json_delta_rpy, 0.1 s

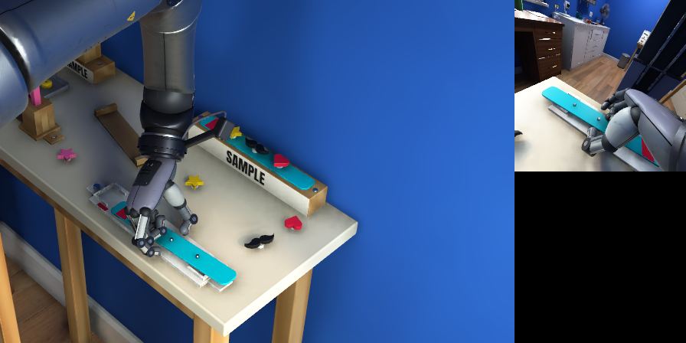R 370 -133 807, 3 -50 -87, -100 -6 0, 24, tips 13 14 91, 13 65 92, 5 37 62, -9 34 56. Base. Camera -167 -721 1612, 58 49 -65, 68 -73 6

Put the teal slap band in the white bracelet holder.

{"arm": {"grip": 0.21}}
